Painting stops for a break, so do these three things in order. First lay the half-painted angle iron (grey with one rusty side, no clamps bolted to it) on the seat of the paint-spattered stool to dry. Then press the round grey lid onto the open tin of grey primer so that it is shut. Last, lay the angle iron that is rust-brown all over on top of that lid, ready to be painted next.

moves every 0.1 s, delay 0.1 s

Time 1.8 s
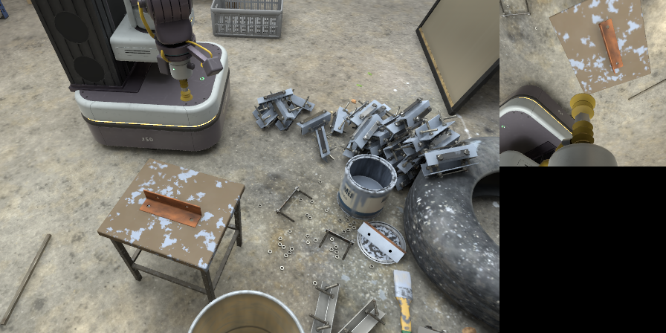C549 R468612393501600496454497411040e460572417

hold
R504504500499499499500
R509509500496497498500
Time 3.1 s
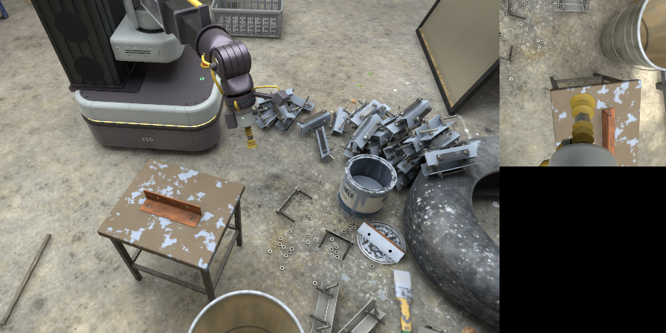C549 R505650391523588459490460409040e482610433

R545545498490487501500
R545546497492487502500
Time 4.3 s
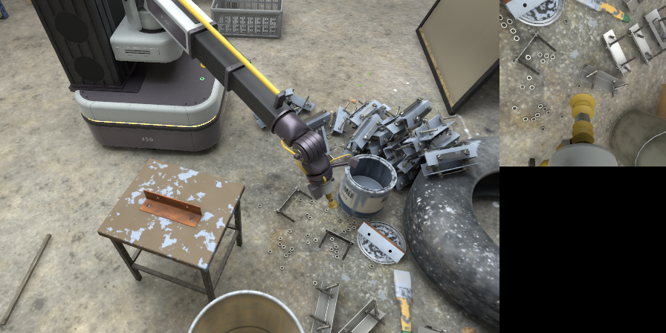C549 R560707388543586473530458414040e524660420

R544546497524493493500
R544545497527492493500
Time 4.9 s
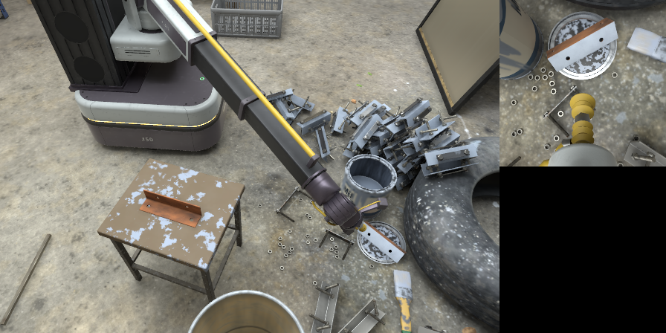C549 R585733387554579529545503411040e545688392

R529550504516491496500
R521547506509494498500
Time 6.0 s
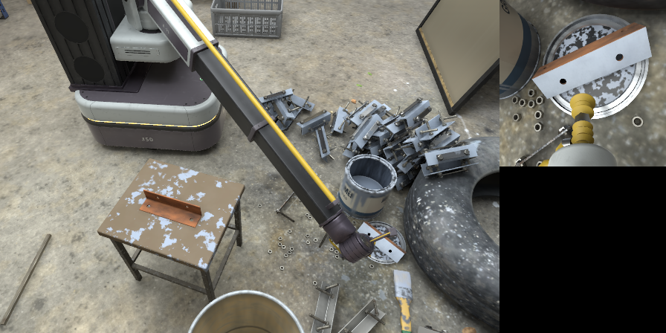C549 R597757390553571547554515417040e558715386

R519517509500500499460
R517517509
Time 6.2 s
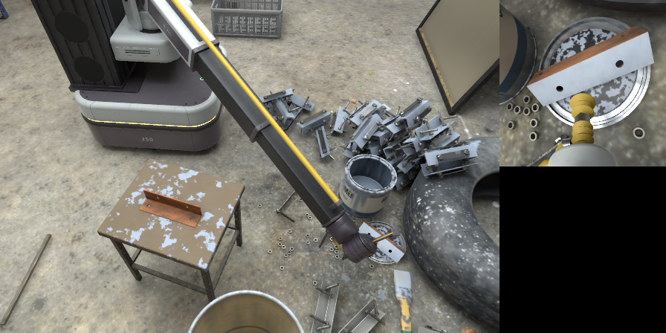C549 R601760392553571547554515417040e561718387

R513514508
R509510506
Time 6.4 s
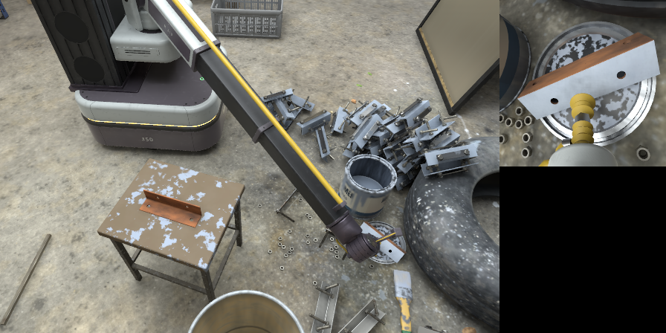C549 R604764394553570547554514417000e564721389

R507507505
R504505503
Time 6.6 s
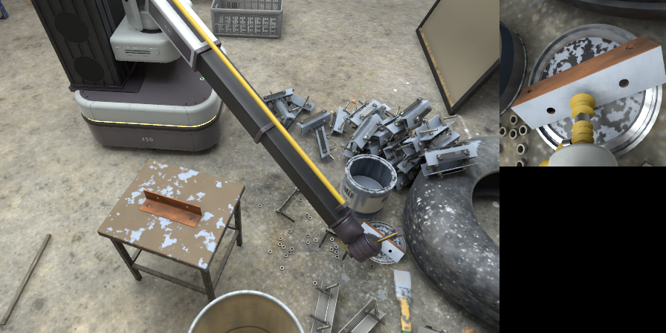C549 R605766395553570547554514417000e565722390

R503504503
hold
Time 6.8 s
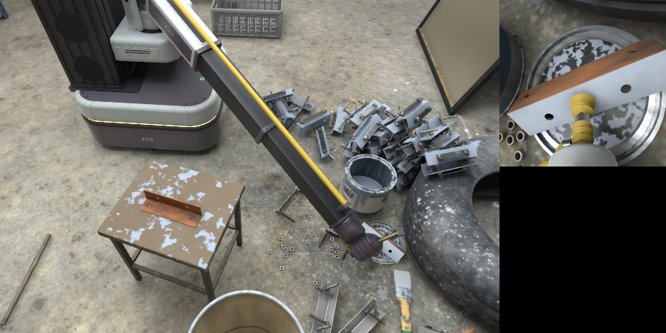C549 R606766396553570547554514417000e565723390

hold
R500500500
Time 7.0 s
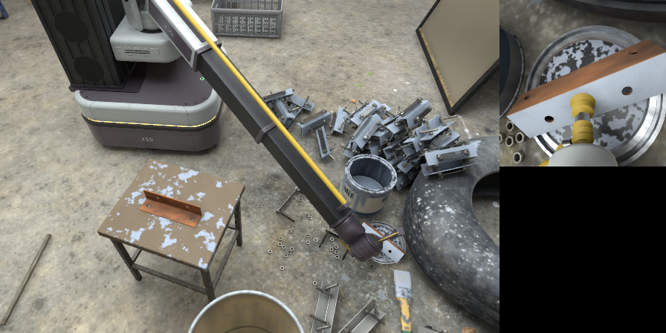C549 R606767396553571547554514417000e565723390

R500498500
R500495500
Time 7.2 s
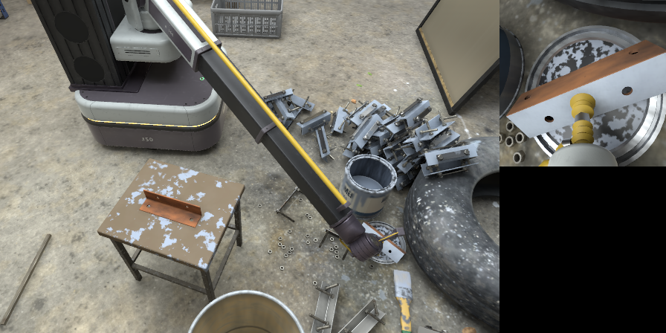C549 R606767396553571547554514417000e565723390

R500492500
R499488499
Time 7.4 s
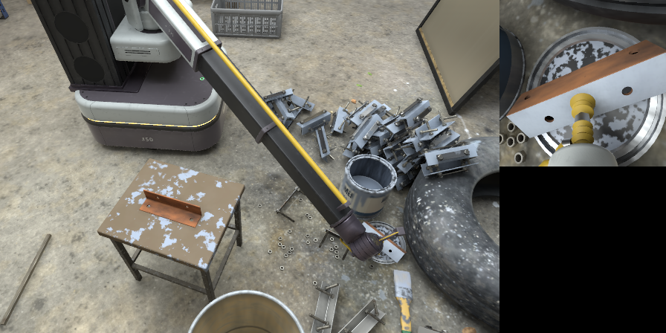C549 R607765396553571547554514417000e566721391

R498485499
R498483498
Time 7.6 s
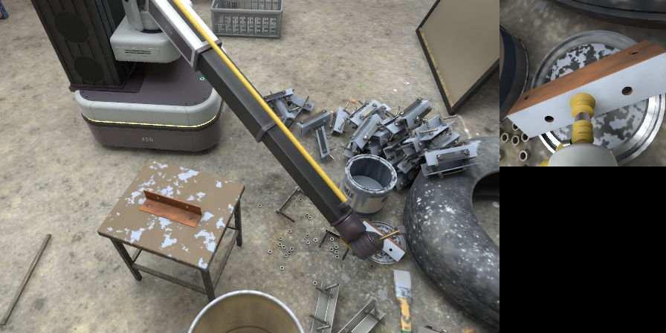C549 R606763396553571547554514417000e565719390

R499484498
R499490499
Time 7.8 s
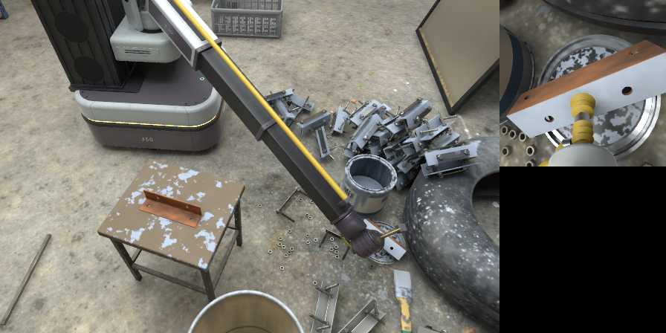C549 R606759395553571547554514417000e565716390

hold
hold
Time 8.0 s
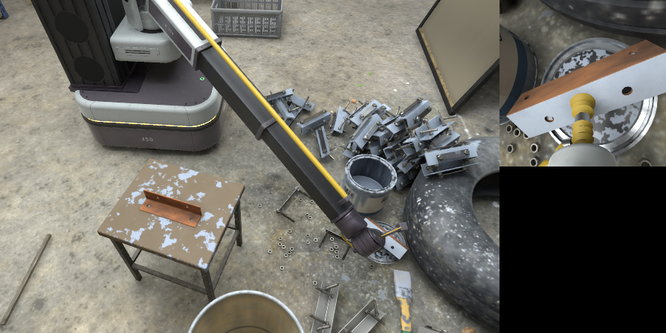C549 R606759395553571547554514417000e565715390

hold
R499491499500499500500
R497482498
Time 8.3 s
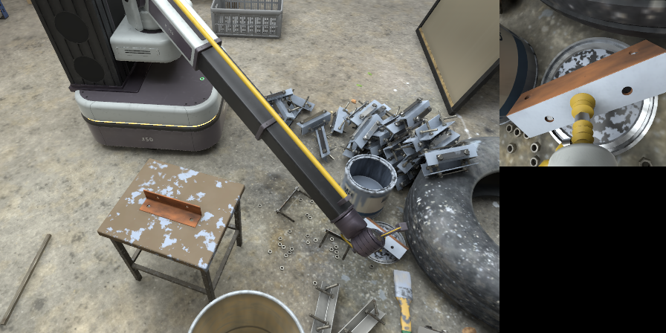C549 R606758395553571547554514417000e565715390

R493469496497497499500
R488460497494495497500
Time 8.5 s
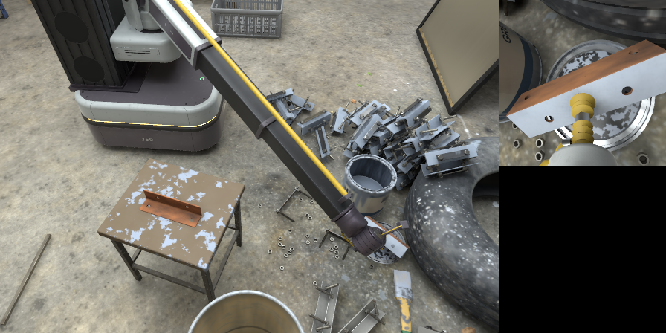C549 R605753395552571547556513418000e564710390

R481450499489490495500
R474448501485486494500
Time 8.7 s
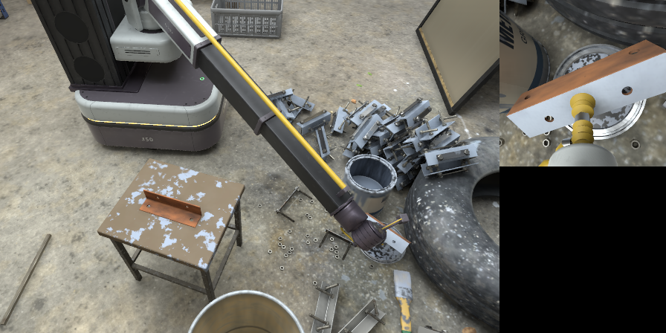C549 R601743394552573545561506421000e561700390

R470450504481482493500
R469459506479480493500
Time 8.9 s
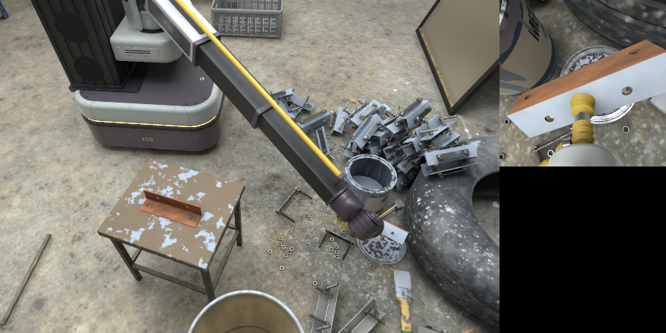C549 R595733395550576542570493429000e555689393

R469465507478479494500
R470467506478478495500
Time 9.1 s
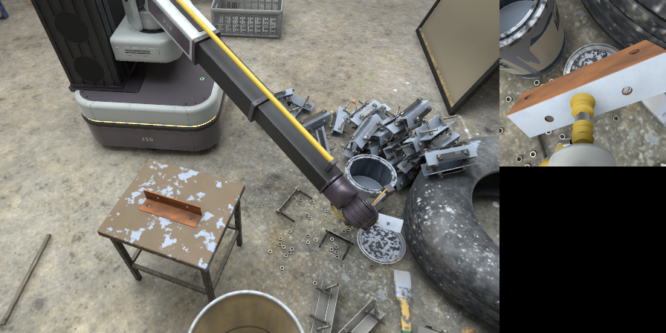C549 R589726396548580537579479442000e550681397

R470468507478478496500
R470470507479478496500
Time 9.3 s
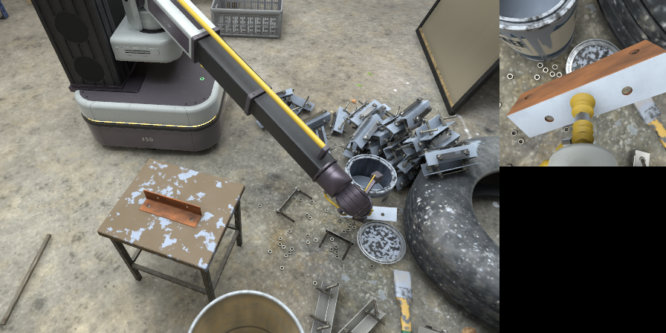C549 R583719397545583531586469459000e545673401

R470471507479478498500
R470472507479477499500
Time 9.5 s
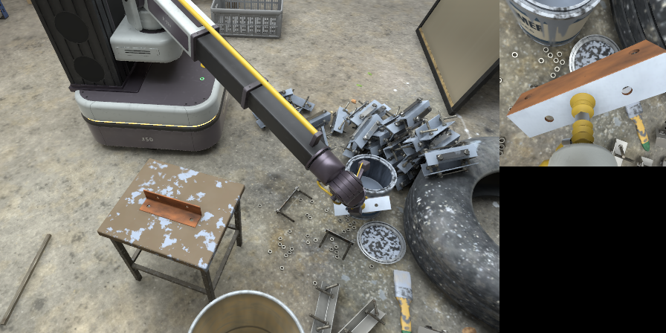C549 R576714399543587525590462478000e540667405

R470471506479477500500
R469473506480476501500
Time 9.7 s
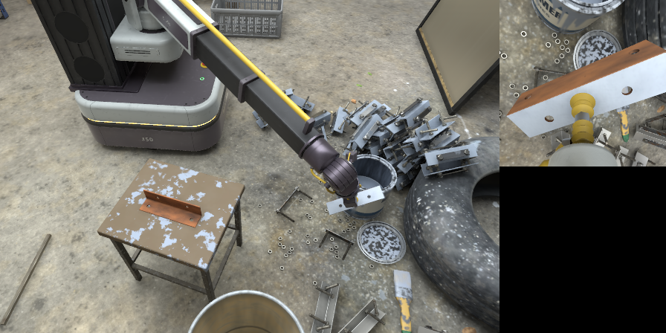C549 R570708400539590519592460498000e536660410

R468474506480476503500
R468475506481476504500
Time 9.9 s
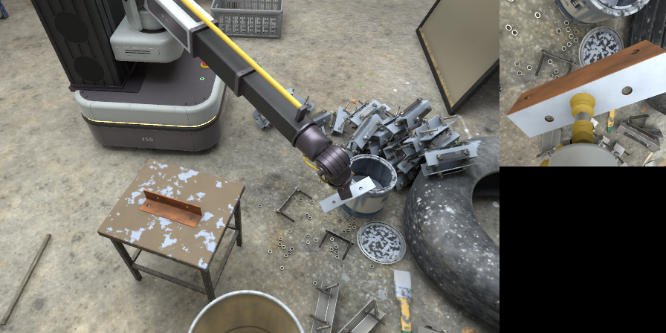C549 R564703401535593512591463519000e531654414

R468476506481476505500
R468476505481476506500
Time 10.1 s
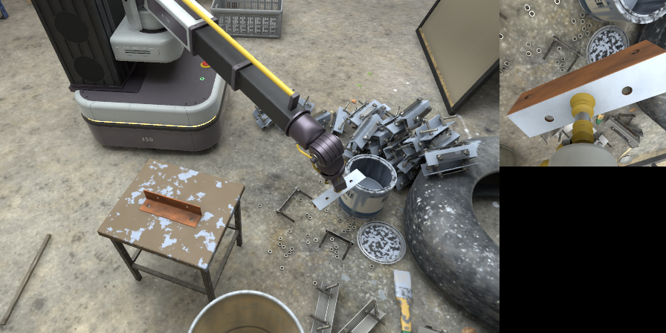C549 R558698402531595505587469539000e527649419

R467477505482476507500
R466478505483476508500
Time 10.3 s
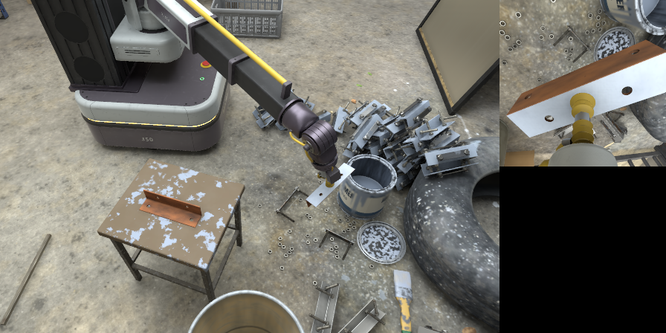C549 R551694403526596498580479556000e523644424

R465479505483476510500
R465481504483476511500
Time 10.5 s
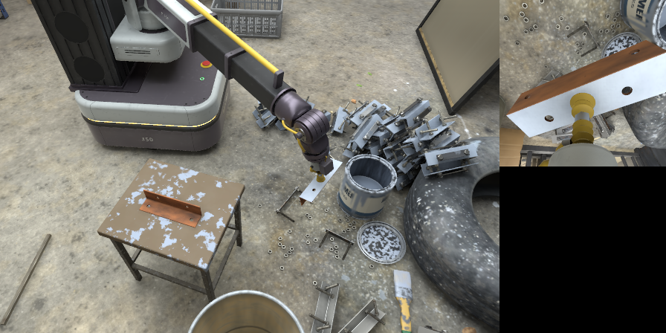C549 R544690404521597490570492571000e518640428

R464482504484476512500
R463483503485476513500
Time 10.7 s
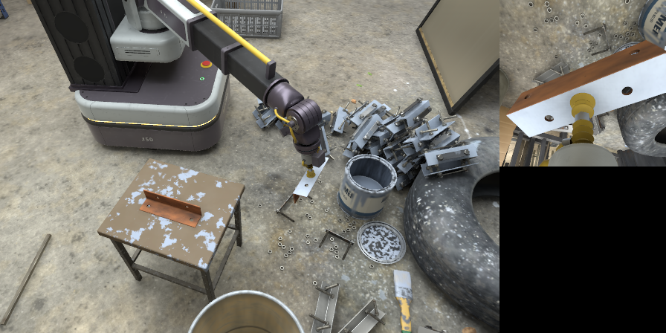C549 R537686405516597482558506582000e514637433

R461484503486476514500
R460486503487476515500
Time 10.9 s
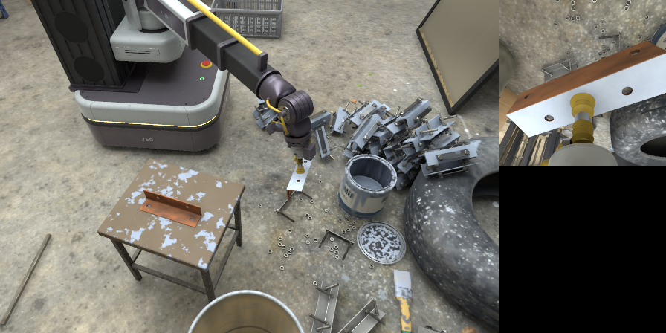C549 R529683405511596474542519589000e509635437

R459487503488476516500
R459487502488476517500
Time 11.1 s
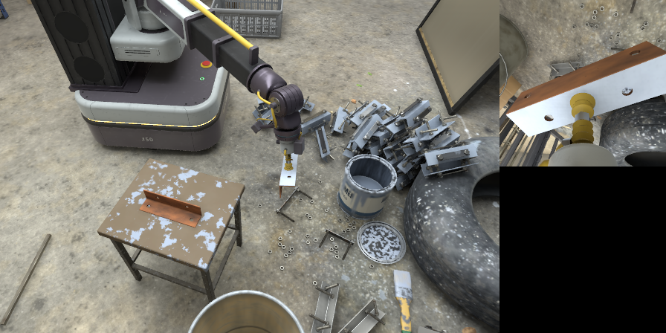C549 R521681406505594467524531592000e503634441

R458488500489477518500
R457489499490477519500
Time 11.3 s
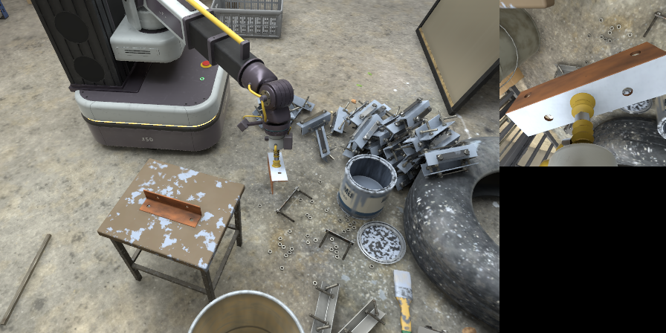C549 R512678406500592460504540592000e497633445

R457491497491477520500
R457492497492477521500
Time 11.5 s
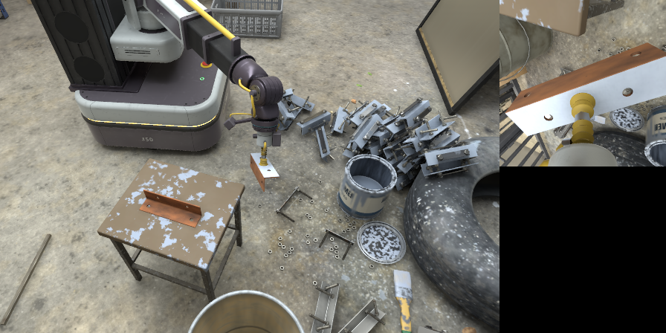C549 R503676405495589454484545588000e492632448

R456493495493478521500
R455493493494478522500
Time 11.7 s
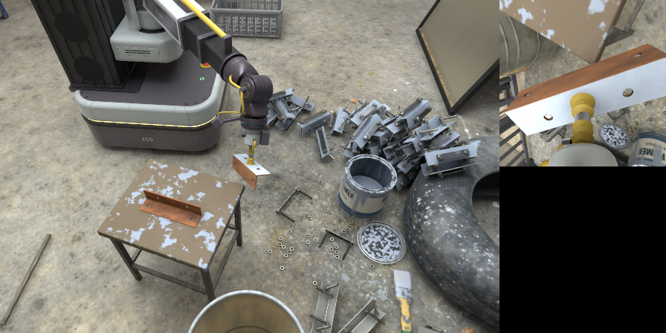C549 R494675404490585448464545581000e486633450

R455495491496479522500
R455497489496479523500
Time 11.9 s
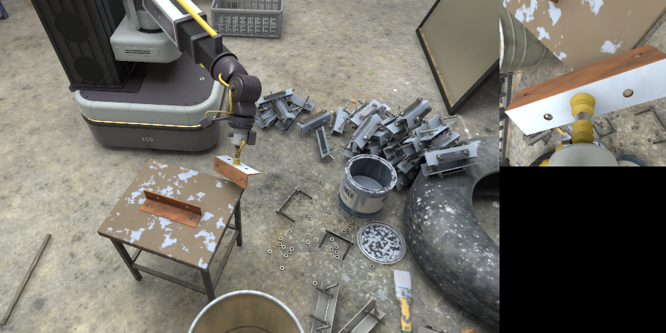C549 R485674402485581444446541573000e480633451

R454499487497479524500
R456502486498481523500
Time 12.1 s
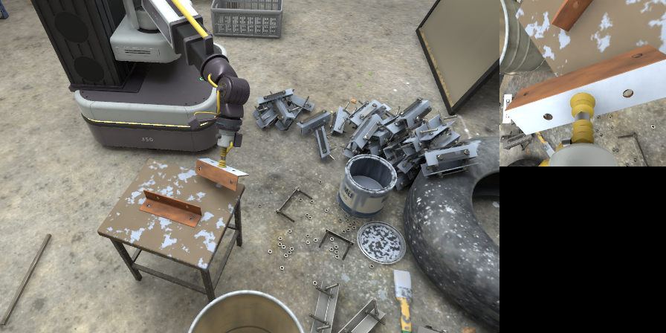C549 R476674399481577439429533563000e473635451

R461510486499484520500
R470519489499487516500
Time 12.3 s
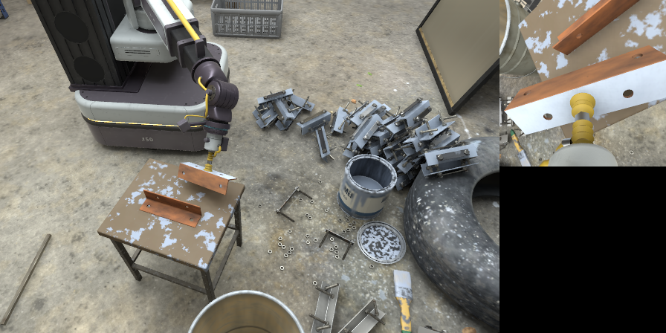C549 R468676396478574436419522554000e468638450

R482524493500492510500
R491522497500496505500
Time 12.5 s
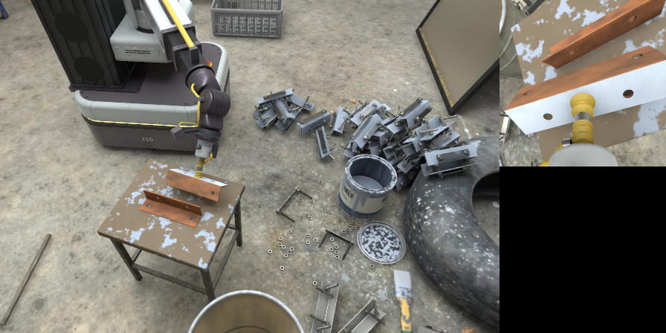C549 R463681395476571434414515548000e465643449

R498517499
R499512500
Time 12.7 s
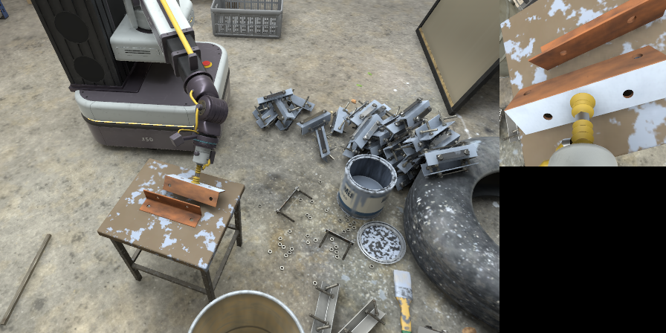C549 R463684394476571434413514547000e464646449

R500508500
R500506500
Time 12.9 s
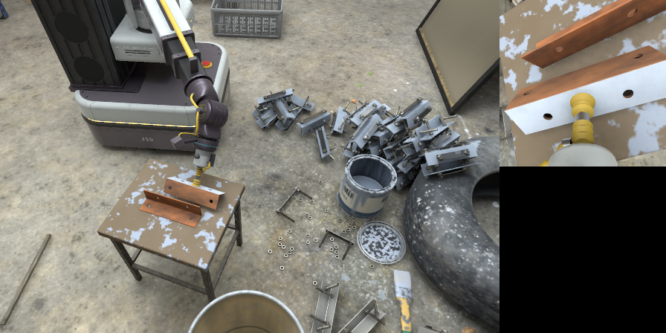C549 R463686394476571434413514547000e464648449

hold
R500501500500500500500
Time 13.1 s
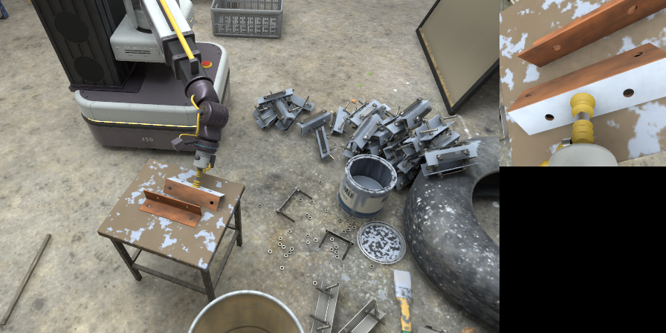C549 R463687394475571434413514547000e464648449

hold
hold
R500501500500500500530
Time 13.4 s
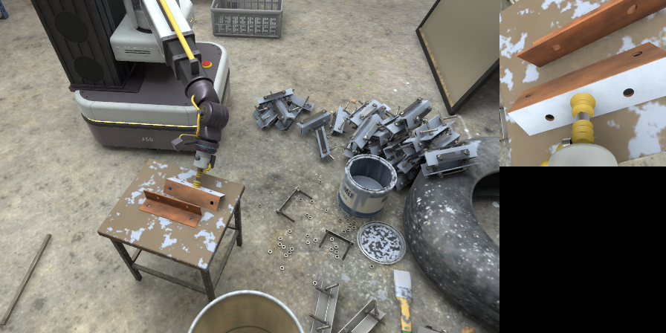C549 R463687394475571434413513547000e465648448

hold
hold
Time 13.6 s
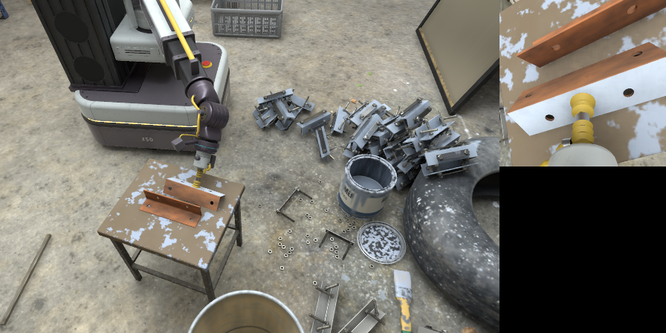C549 R463687394475571434413513547040e465648448

hold
hold
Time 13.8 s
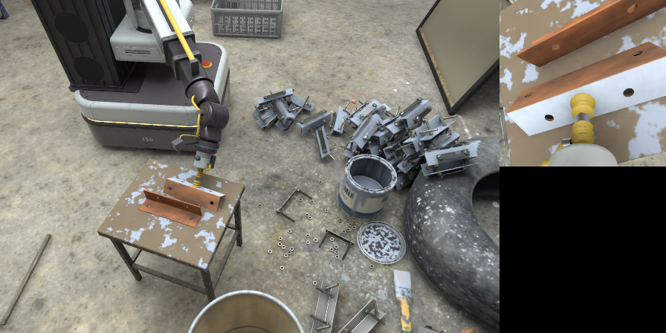C549 R463687394475571434413513547040e465649448

hold
R501496501
R502488503
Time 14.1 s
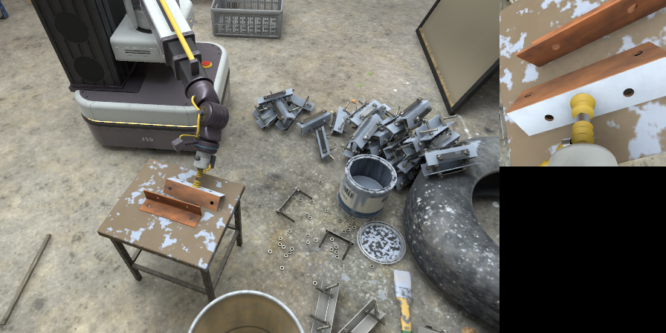C549 R463687394475571434413513547040e465648449

R506478506500499498500
R512468509501499496500
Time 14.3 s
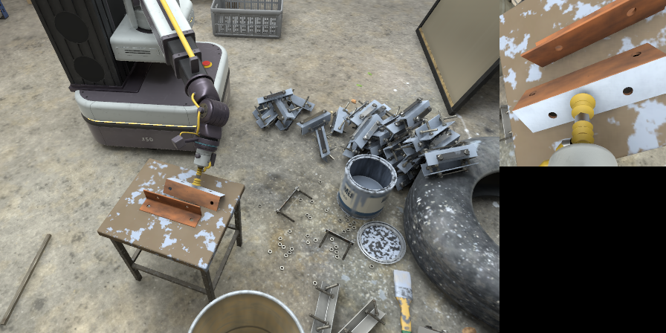C549 R464683395476571434413514547040e465645450

R526470509503497491500
R544482506505496484500
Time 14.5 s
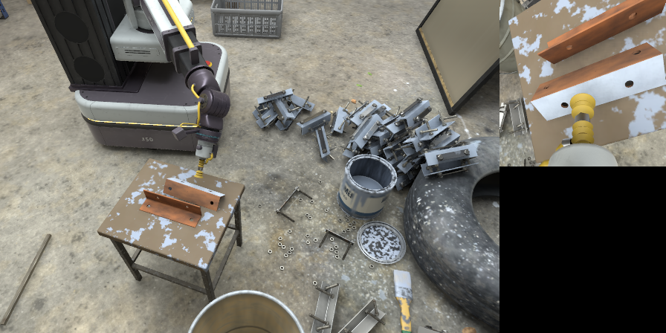C549 R468676398481574435413518546040e467638451

R556498503507494479500
R563509501508494478500
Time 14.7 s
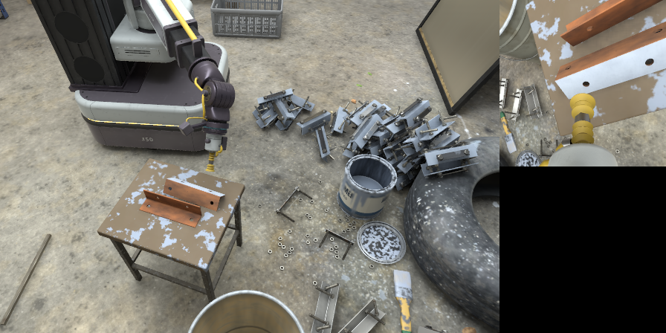C549 R479675398494578438415528544040e471636450

R563516499508493480500
R561521499507493483500
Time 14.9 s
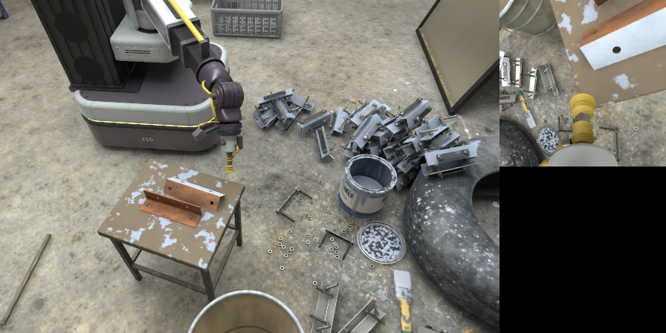C549 R492678398508582443417537542040e476637448

R561523499506492486500
R560525499505492490500
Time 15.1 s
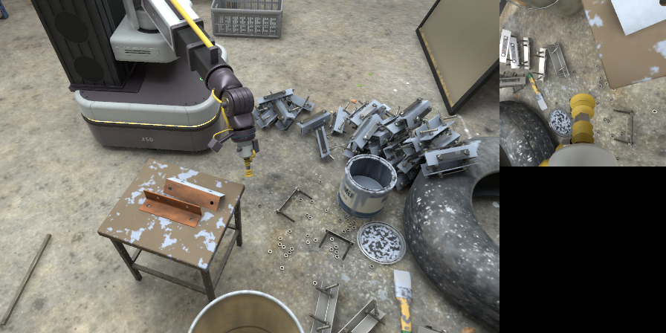C549 R504683398519583447419544540040e482640445

R559527499504492492500
R558529499503492495500
